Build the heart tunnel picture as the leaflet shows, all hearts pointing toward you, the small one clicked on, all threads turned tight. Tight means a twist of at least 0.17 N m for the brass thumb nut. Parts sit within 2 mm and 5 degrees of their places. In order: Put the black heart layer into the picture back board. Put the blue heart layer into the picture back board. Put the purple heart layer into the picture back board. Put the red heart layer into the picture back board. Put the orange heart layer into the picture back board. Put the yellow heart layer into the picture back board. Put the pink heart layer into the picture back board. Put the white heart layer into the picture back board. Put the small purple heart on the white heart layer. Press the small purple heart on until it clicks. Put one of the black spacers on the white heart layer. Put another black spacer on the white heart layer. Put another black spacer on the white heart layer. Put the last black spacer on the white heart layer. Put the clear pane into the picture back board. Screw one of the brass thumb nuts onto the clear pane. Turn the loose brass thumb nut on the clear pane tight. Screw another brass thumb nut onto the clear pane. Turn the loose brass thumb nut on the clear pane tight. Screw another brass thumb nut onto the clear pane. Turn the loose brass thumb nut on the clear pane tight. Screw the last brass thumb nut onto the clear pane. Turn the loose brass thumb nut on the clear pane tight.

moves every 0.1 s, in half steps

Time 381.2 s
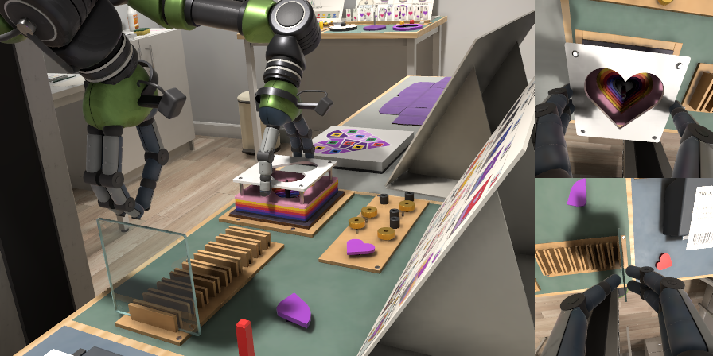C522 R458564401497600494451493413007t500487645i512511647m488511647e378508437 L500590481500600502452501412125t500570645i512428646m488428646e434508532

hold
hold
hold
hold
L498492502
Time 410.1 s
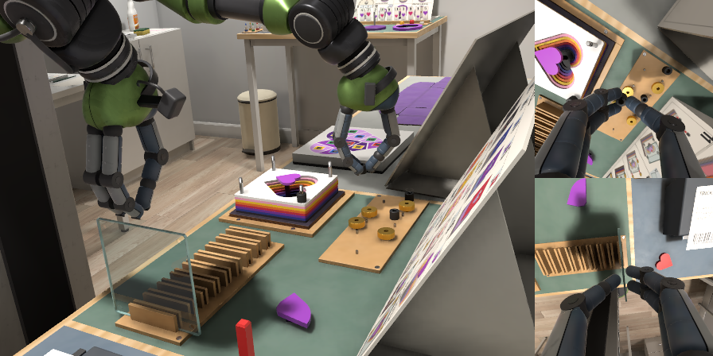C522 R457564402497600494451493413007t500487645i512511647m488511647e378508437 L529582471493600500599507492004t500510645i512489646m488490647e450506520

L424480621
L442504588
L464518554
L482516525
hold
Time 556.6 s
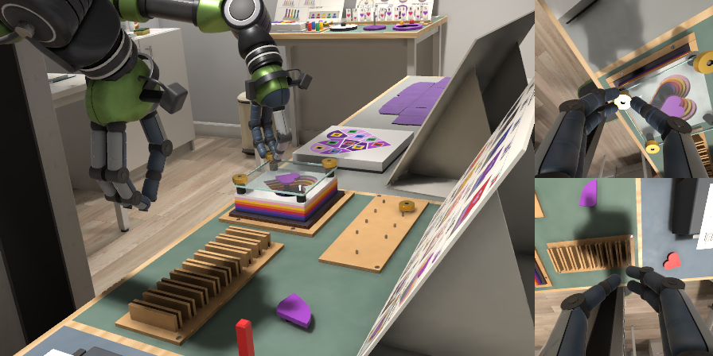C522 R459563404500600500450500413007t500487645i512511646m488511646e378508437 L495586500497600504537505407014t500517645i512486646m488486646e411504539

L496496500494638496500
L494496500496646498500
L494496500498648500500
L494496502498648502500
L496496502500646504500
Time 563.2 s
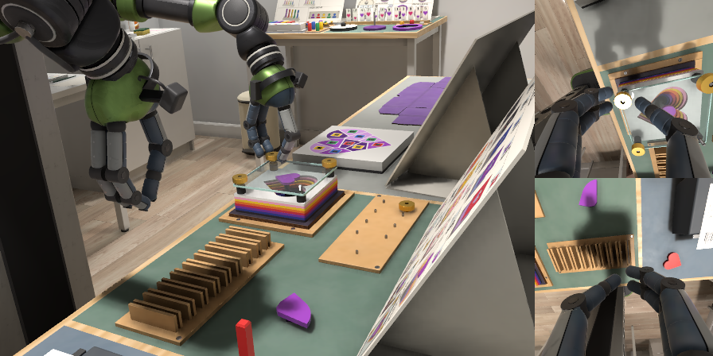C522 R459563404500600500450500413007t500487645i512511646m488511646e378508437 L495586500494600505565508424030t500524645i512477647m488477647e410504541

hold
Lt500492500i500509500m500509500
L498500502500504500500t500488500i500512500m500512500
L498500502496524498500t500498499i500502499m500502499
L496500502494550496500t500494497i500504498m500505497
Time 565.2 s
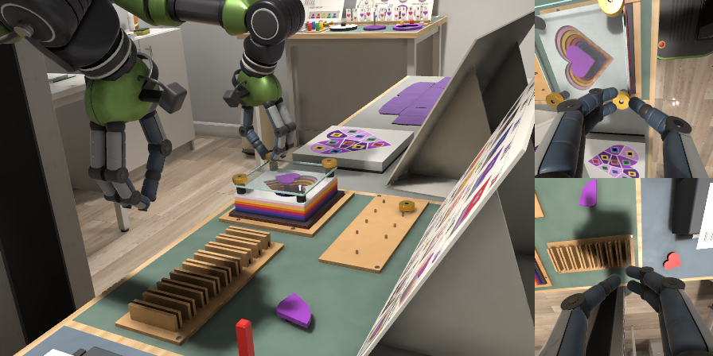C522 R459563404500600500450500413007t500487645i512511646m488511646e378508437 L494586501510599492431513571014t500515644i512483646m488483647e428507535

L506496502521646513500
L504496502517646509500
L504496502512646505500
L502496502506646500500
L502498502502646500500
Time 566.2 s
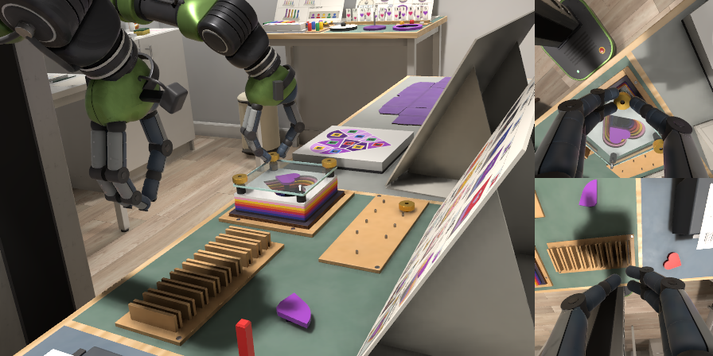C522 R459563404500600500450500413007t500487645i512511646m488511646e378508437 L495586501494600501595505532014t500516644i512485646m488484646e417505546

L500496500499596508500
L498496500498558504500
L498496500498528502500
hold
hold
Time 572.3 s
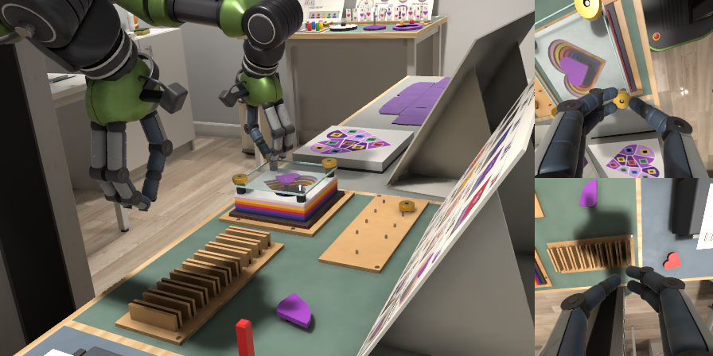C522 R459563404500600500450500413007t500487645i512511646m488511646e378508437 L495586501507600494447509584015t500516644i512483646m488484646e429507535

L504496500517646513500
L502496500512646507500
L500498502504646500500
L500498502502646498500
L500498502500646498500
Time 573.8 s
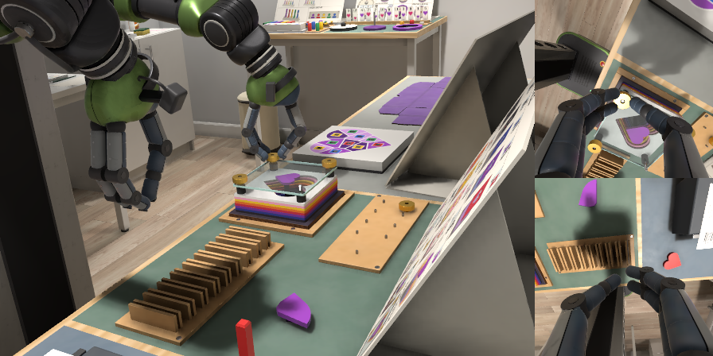C522 R459563404500600500450500413007t500487645i512511646m488511646e378508437 L495586500493600505599508488014t500516644i512486645m488485646e414504546

hold
hold
L498500502498494500500t500494498i500504499m500506498
L498500502498490500500t500501500i500500501m500501500
L498498502498474496500t500501500i500498500m500498500
L498498502496454494500t500502500i500497500m500497500
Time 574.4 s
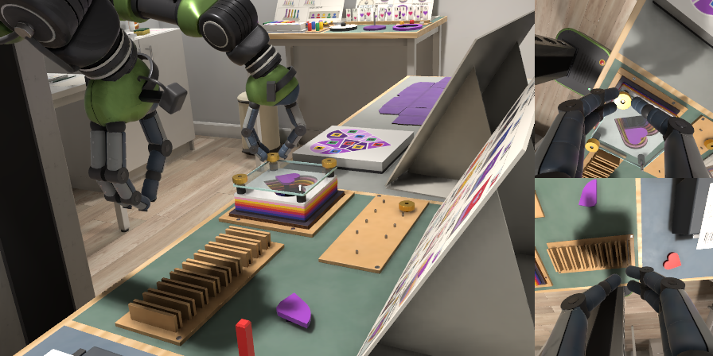C522 R459563404500600500450500413007t500487645i512511646m488511646e378508437 L495586501493600504600507496018t500519645i512485646m488483646e414504546

L498498502495420490500t500503500i500496500m500496500
L498498504495392490500
L500496504499372490500
L500496502500364494500t500501500i500497500m500498500
L498496502500362498500t500502500i500497500m500498500
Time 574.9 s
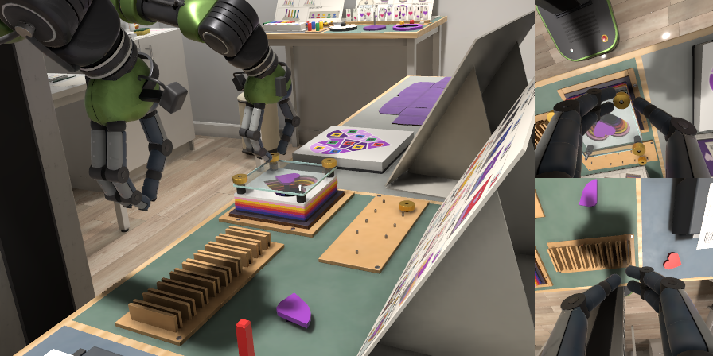C522 R459563404500600500450500413007t500487645i512511646m488511646e379508437 L495586501499600498571502570025t500522645i512480646m488479646e420505545

L498498500500360500500t500502501i500497501m500498500
L496498500500362500500i500498501
L496498500500362502500
L494500502494362500500t500501500i500499500
L492500501488362495500
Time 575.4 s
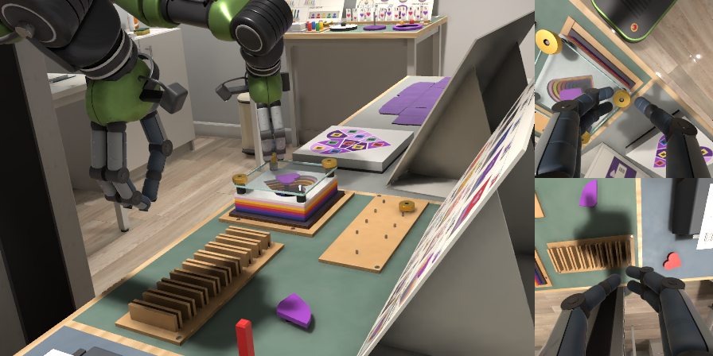C522 R459563404500600500450500413007t500487645i512511646m488511646e378508437 L495586501503600496479504598029t500524645i512478647m488477647e429507536

L490500501483362491500
L492500501481362489500
L492500499484362493500
L496498498488362501500
L498498496493362512500
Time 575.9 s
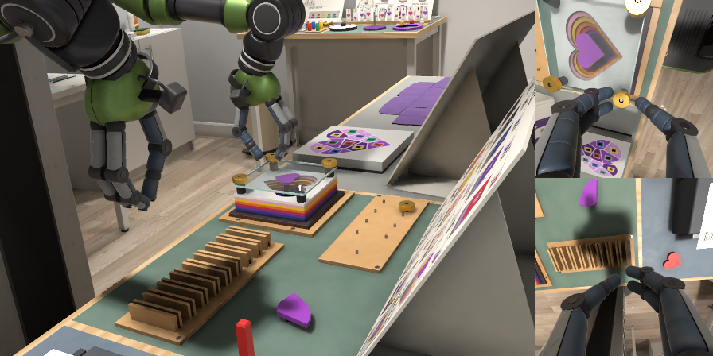C522 R459563404500600500450500413007t500487645i512511646m488511646e378508437 L494586501514599494407515534030t500524645i512477647m488477647e427507535

L502496496499362520500
L504496496499362522500
L502498496499362520500
L498500498497362512500
L498502500498362506500
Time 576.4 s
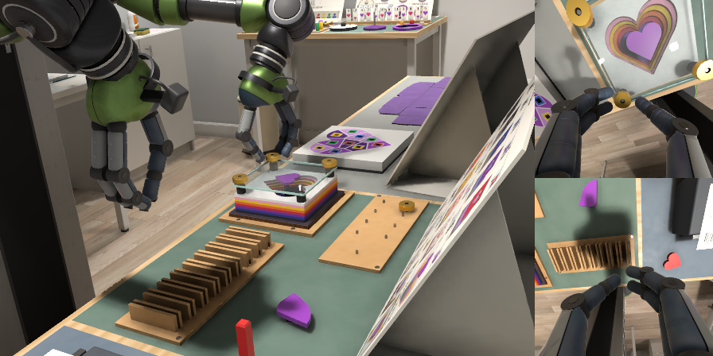C522 R459563404500600500450500413007t500487645i512511646m488511646e378508437 L494586500503600502421503439030t500524645i512477647m488477647e428507533

L498502500498362502500
L500502502498366500500
L500502502498384500500
L502500502498410498500
L500500502500446498500
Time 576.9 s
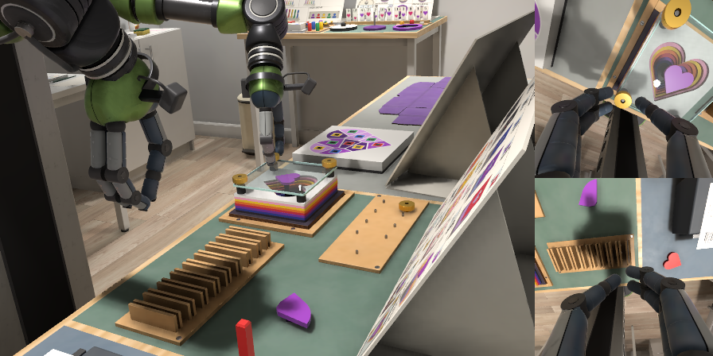C522 R459563404500600500450500413007t500487645i512511646m488511646e378508437 L495586500500600502493502400030t500524645i512477647m488477647e417506535

L500500502500474498500
hold
hold
hold
Lt500496500i500504500m500504500
Lt500488500i500512500m500512500
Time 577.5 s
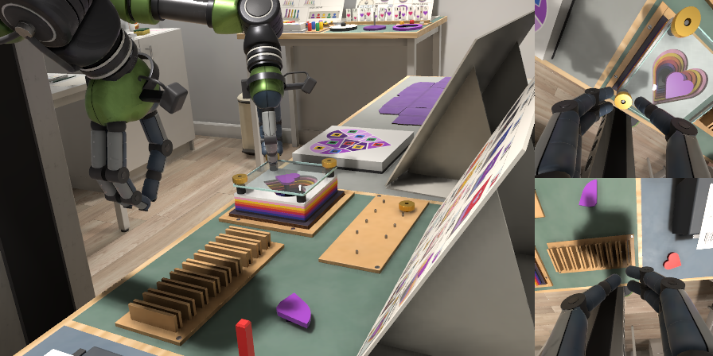C522 R459563404500600500450500413007t500487645i512511646m488511646e378508437 L495586500500600502500502400026t500522645i512479647m488479647e415505536

Li500512500m500512500
L498500502500504500500t500497499i500502499m500502499
L498500502500518500500t500490494i500506496m500506496
L498502502500540500500t500479488i500515492m500515492
L498500502500568500500t500473485i500520491m500519491
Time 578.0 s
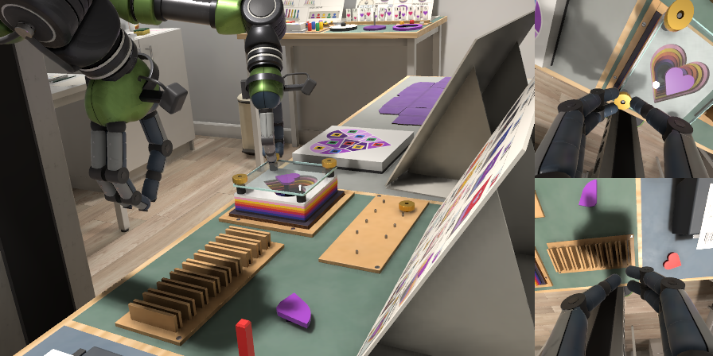C522 R459563404500600500450500413007t500487645i512511646m488511646e378508437 L495587500500600502487502401014t500516644i512485645m488486645e416505535

L498498502500594500500t500475487
L498496504500608500500t500475487m500519492
L498496504500612500500
L498496504500598500500i500520491
L498496504500578502500
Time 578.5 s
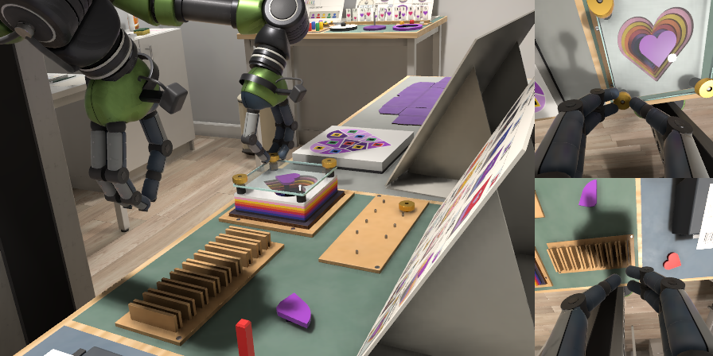C522 R459563404500600500450500413007t500487645i512511646m488511646e378508437 L495587500503600501425503434013t500516644i512485645m488486645e425507534

L498496504500550502500
hold
hold
hold
hold
L500496502502514500500
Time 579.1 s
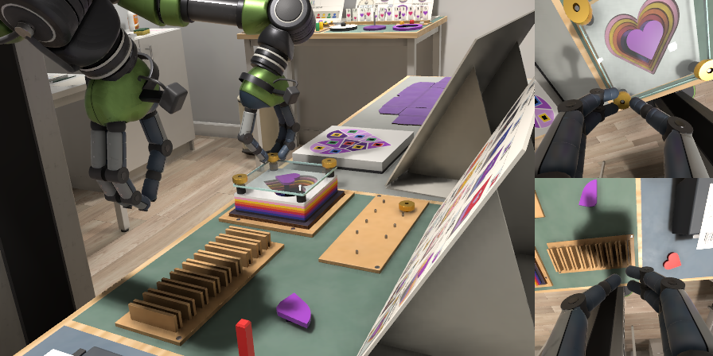C522 R459563404500600500450500413007t500487645i512511646m488511646e378508437 L494587500502600501415502447014t500516644i512485646m488486645e428507533

L500496502502528500500
L500496504500550498500
L500498504498562494500
L498498502499562492500t500476488i500523490m500516493
L498498500499550490500
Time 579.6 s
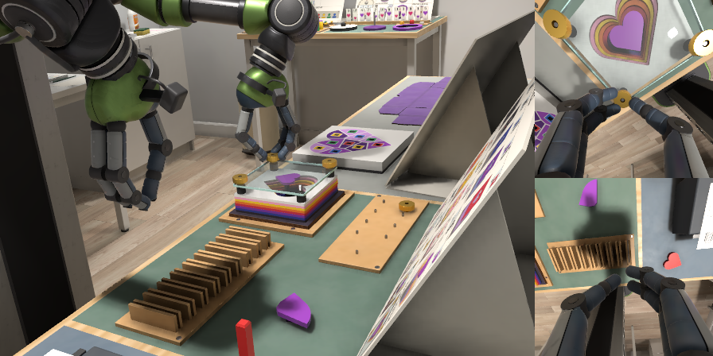C522 R459563404500600500450500413007t500487645i512511646m488511646e378508437 L494587501505600500403505476012t500515643i512483646m488489645e430508533

L498498500499532492500
Li500525489m500513494
hold
Lt500477489i500526488m500512494
L498498498500502500500
hold
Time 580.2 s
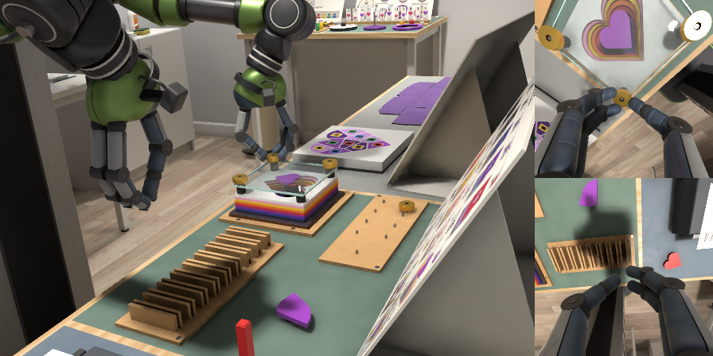C522 R459563404500600500450500413007t500487645i512511646m488511646e378508437 L494587501508600498401508489012t500515643i512482647m488490645e429508533

Lt500488496i500514495m500506498
L500498498502500500500t500501500i500501500m500501500
Lt500501500i500499500m500499500
L498498496504500500500t500502500i500498500m500497500
L498494498500500494500t500503500i500497500m500496500
L498484498495496486500
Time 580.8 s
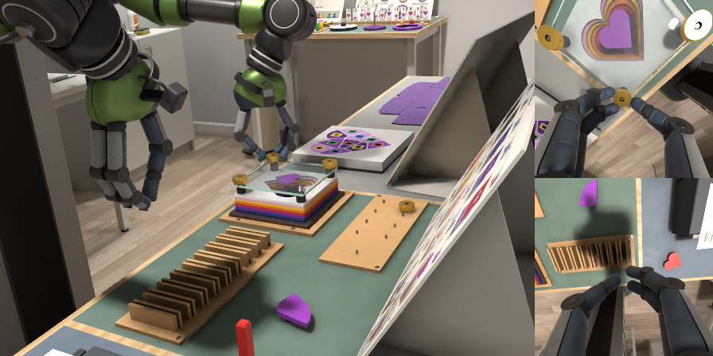C522 R459563404500600500450500413007t500487645i512511646m488511646e378508437 L494587501508600500401508489019t500518644i512479647m488486645e430508533

L500472496491506479500m500499499
L508462493491526479500m500498500
L527462482497558480500t500501501m500495501
L552474469501592480500t500502501m500494501
L571488456509618483500t500503501i500500499m500495501
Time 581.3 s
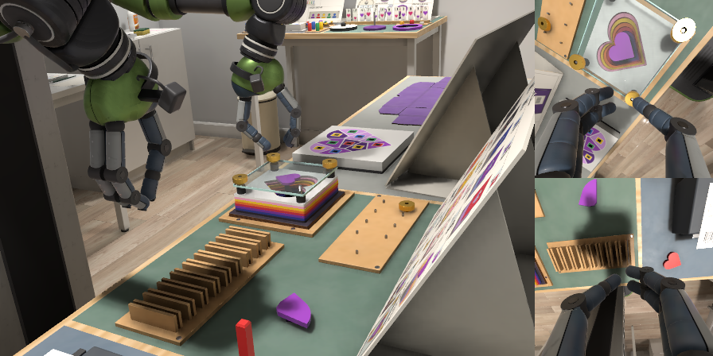C522 R459563404500600500450500413007t500487645i512511646m488511646e378508437 L499580498521597491404522515024t500521644i512478647m488481646e427507535

L579496451515632491500
L582498447520634499500m500498501
L582498447524632506500
L582498447524628508500m500499500
L582498447522626507500
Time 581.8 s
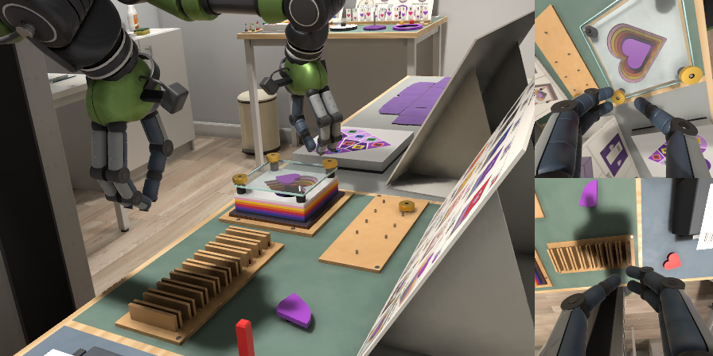C522 R459563404500600500450500413007t500487645i512511646m488511646e378508437 L516580487511598487458517589028t500523645i512478646m488478647e446507525

L579502449520624507500
L579508449516622505500
L577518451514622503500
L577528451510622503500
L573536453506624500500
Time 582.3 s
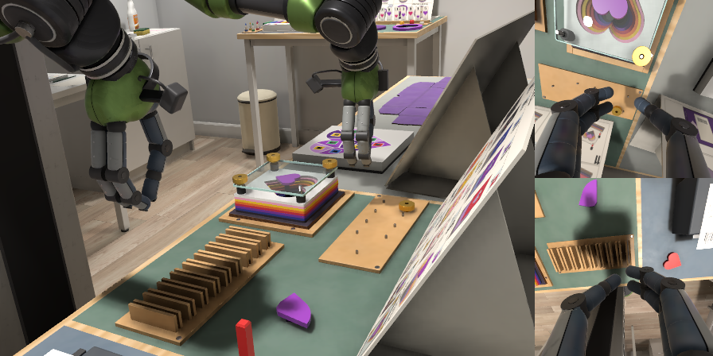C522 R459563404500600500450500413007t500487645i512511646m488511646e378508437 L533583476498600495544506590028t500523645i512478646m488478646e460503513

L571540454502624498500
L565540460500626498500
L554540467498626496500
L538538476498614496500
L521534485496594496500
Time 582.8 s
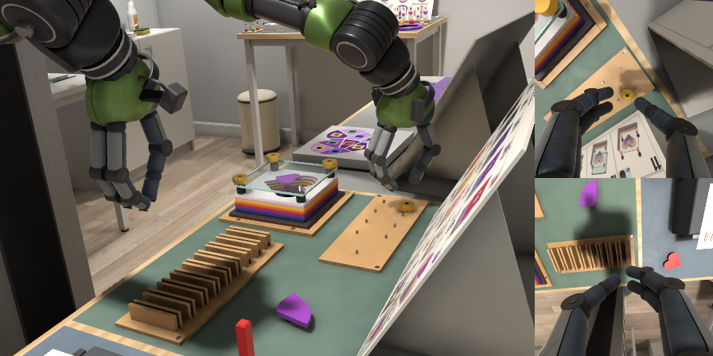C522 R459563404500600500450500413007t500487645i512511646m488511646e378508437 L546592468495600501598505521028t500523645i512478646m488478646e467500509

L510522495496566496500
L502512498496536498500
hold
hold
L498500502
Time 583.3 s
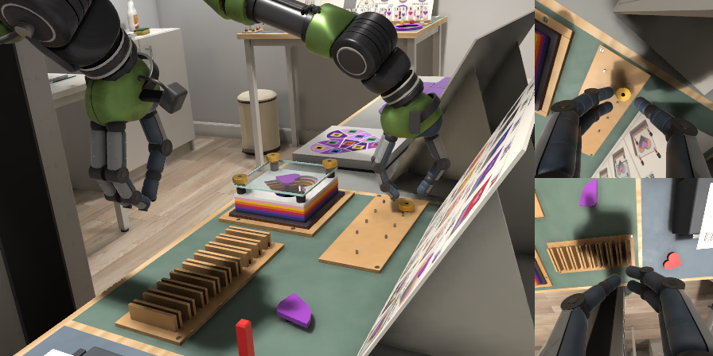C522 R459563404500600500450500413007t500487645i512511646m488511646e378508437 L548595467496600501600504492028t500523645i512478646m488478646e467501511

hold
hold
L498504502
L496510502498500500500
L496524502
L496532502
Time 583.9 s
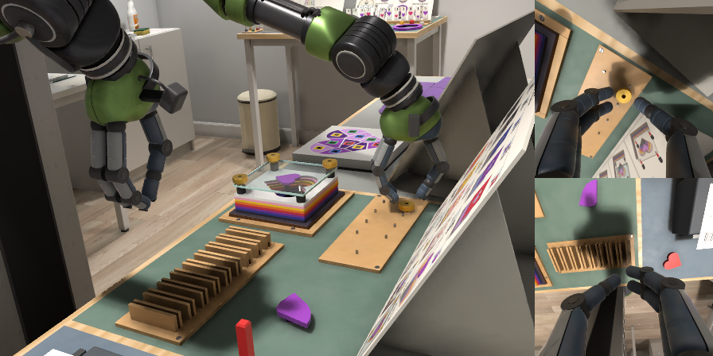C522 R459563404500600500450500413007t500487645i512511646m488511646e378508437 L547597467496600500600504492028t500523645i512478646m488478646e467500510

L498528500
hold
hold
hold
Lt500501501
hold
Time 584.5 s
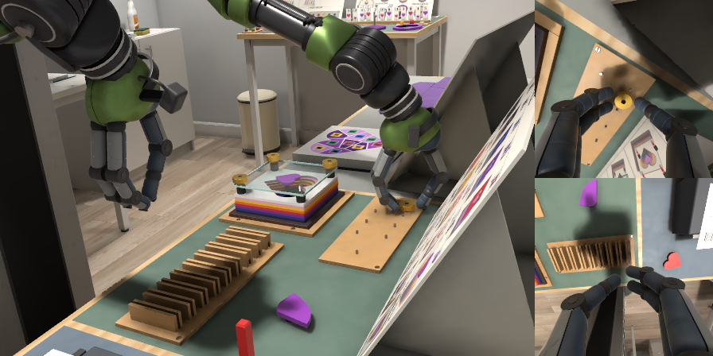C522 R459563404500600500450500413007t500487645i512511646m488511646e378508437 L547600467496600500600504492028t500523645i512478646m488478646e470499509

Lt500493500i500508500m500508500
Lt500499500i500501500m500501500
Lt500495498i500504499m500504499
Lt500491497i500506498m500507498
Lt500489497i500508498m500509498
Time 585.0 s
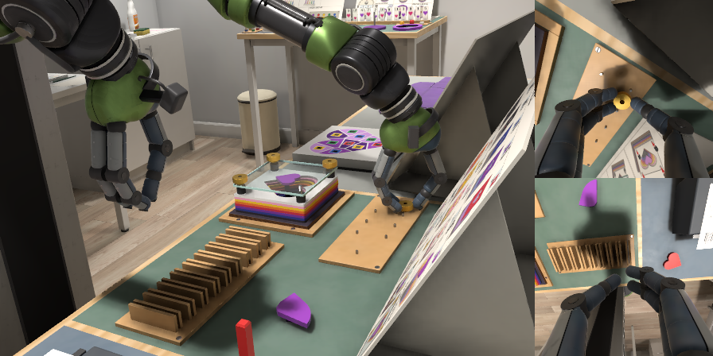C522 R459563404500600500450500413007t500487645i512511646m488511646e378508437 L547600467496600500600504492016t500517644i512483646m488483646e470499509

Lm500507498
L498496502i500507498
L500492502m500507498
L500488502t500492497
L500482500i500507498
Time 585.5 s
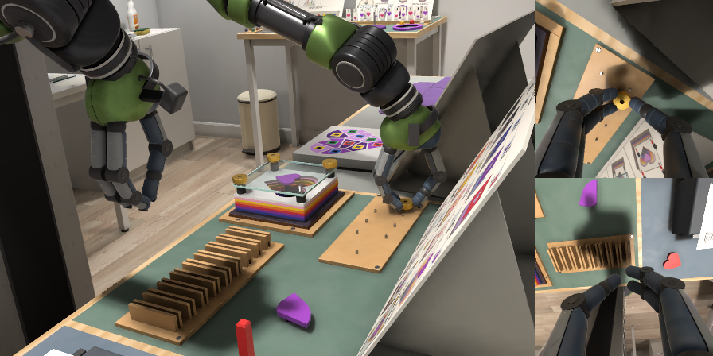C522 R459563404500600500450500413007t500487645i512511646m488511646e378508437 L547599467496600500600504492015t500516644i512484646m488484646e469499509

L498478500500488500500
L498474502500466500500
L496472502500432500500
L494470502500398500500
L490466499500374500500
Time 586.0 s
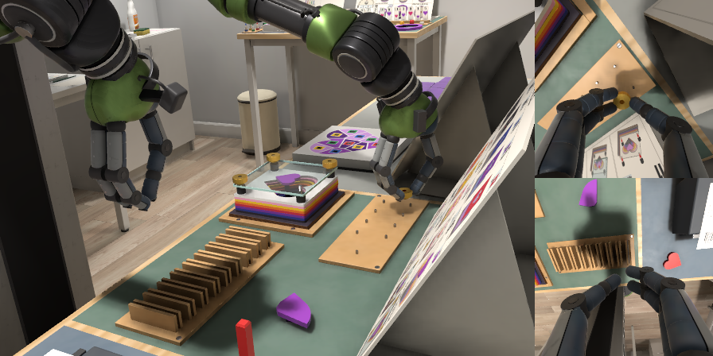C522 R459563404500600500450500413007t500487645i512511646m488511646e378508437 L547594467496600498594505533015t500516644i512484646m488484646e469499508

L484464499500362500500
L476464498502358500500
L466468498502356500500
L456472497502356502500
L450476497502356502500
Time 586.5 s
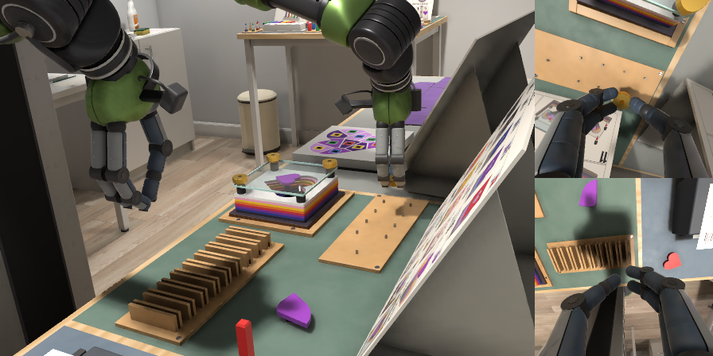C522 R459563404500600500450500413007t500487645i512511646m488511646e378508437 L541588466501600495520505598015t500516644i512484646m488484646e475494501

L448476497502356504500
L448478497500356504500
L448478497500356504500
L448480497500356504500
L448480499500356504500
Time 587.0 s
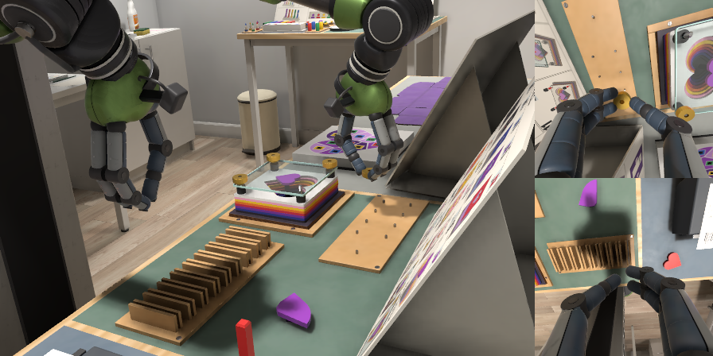C522 R459563404500600500450500413007t500487645i512511646m488511646e378508437 L532584465505600497433505574015t500516644i512484646m488484646e477493501

L448480497498358504500
L446482497498358504500
L446484497496356502500
L444486496496356502500
L444488494496354502500
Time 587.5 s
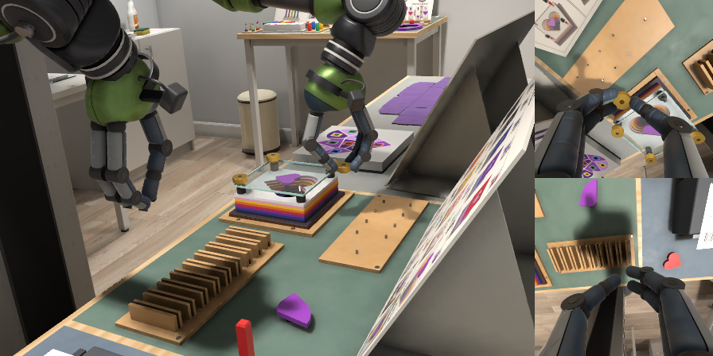C522 R459563404500600500450500413007t500487645i512511646m488511646e378508437 L521581465505600502405506470015t500516644i512484646m488484646e466501512

L444492494496356502500
L446494495496356502500
L448496495496356500500
L450498495496356500500
L456500495496358500500
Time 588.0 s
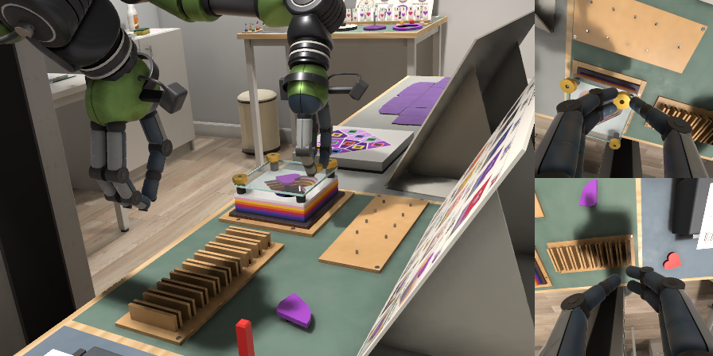C522 R459563404500600500450500413007t500487645i512511646m488511646e378508437 L510580464500600505478505403015t500516644i512484646m488484646e445507525

L464502496496362498500
L474504494496372498500
L482510497496392498500
L490514497496420498500
L494512498498454498500
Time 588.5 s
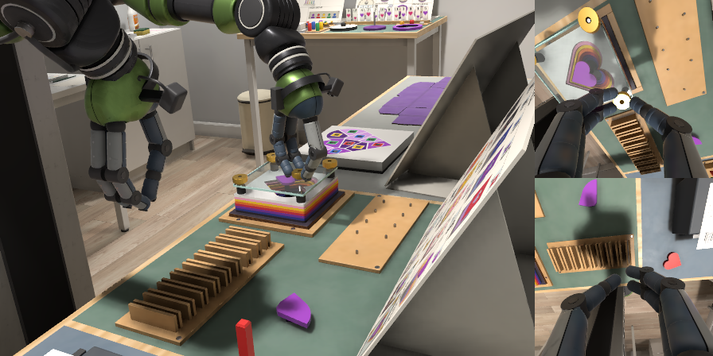C522 R459563404500600500450500413007t500487645i512511646m488511646e378508437 L506582463497600503555504417015t500516644i512484646m488484646e435508532

L496510498
L498504500500494498500
hold
hold
hold
L498498498t500490497i500509497m500509497
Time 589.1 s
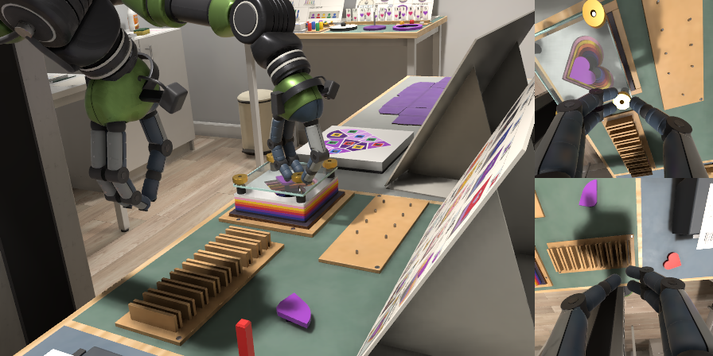C522 R459563404500600500450500413007t500487645i512511646m488511646e378508437 L506583463498600503559503420015t500516644i512484646m488484646e434508533

L498500496t500488495i500511496m500511496
L500504496t500487495
L500510498i500511496m500512496
L498514500
L498514500500504500500
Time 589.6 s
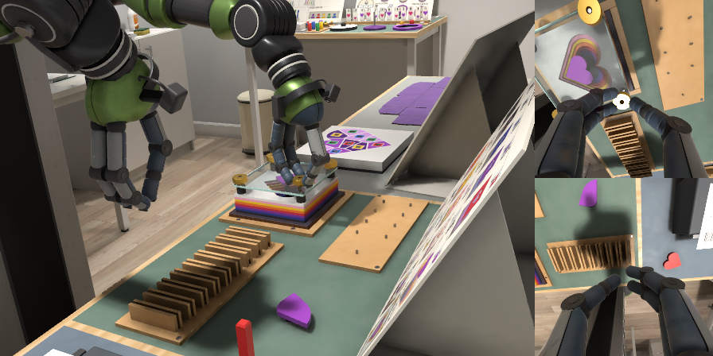C522 R459563404500600500450500413007t500487645i512511646m488511646e378508437 L506584462498600503559504420014t500516644i512484646m488484646e435508532

L496510500500524500500
L498504500498548500500
L498500500498580500500
L496498500498606500500
L496498500498626500500
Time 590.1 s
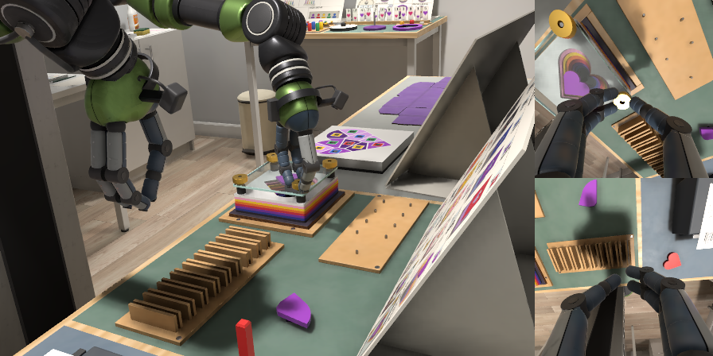C522 R459563404500600500450500413007t500487645i512511646m488511646e378508437 L505586462499600504525504403014t500516644i512484646m488485646e437508530

L496496500498638500500
L496496500498644502500
L494496502498646502500
L494496502498646502500
L496496504498648502500
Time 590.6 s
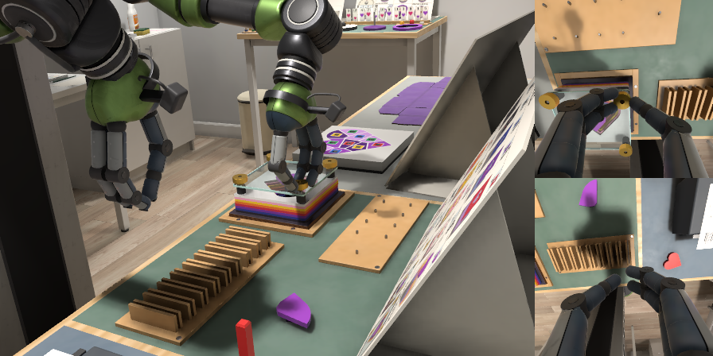C522 R459563404500600500450500413007t500487645i512511646m488511646e378508437 L505586462503600502430503429014t500516644i512484646m488485646e448507523

L496496504500648502500
L496496506502648502500
L496496506500646496500
L495498508497646486500
L497498508497646484500
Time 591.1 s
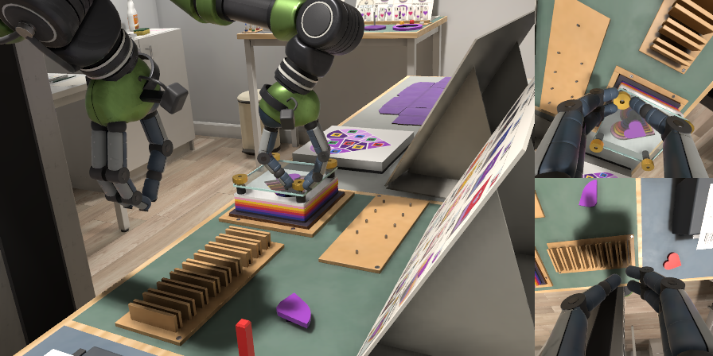C522 R459563404500600500450500413007t500487645i512511646m488511646e378508437 L504586463505600496404506526014t500516644i512484646m488485646e455505514

L497498508501648486500
L502496506508648497500
L504496504518648505500
L506496502520648505500
L504496502514648501500
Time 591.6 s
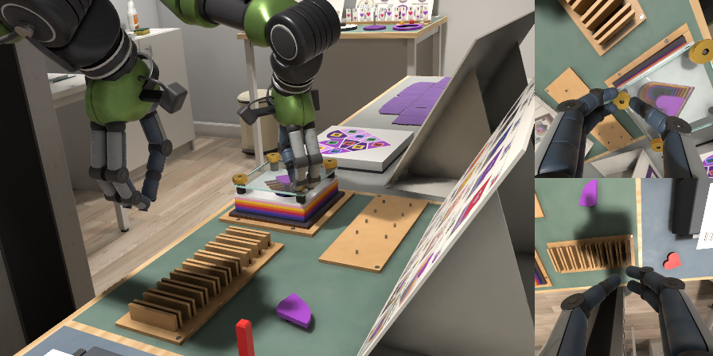C522 R459563404500600500450500413007t500487645i512511646m488511646e378508437 L505586463501600495477505597014t500515644i512484646m488485646e454504511

L504496502506648498500
L504496502502646498500
L504496502502646496500
L504498500500648496500
L502498498500648496500
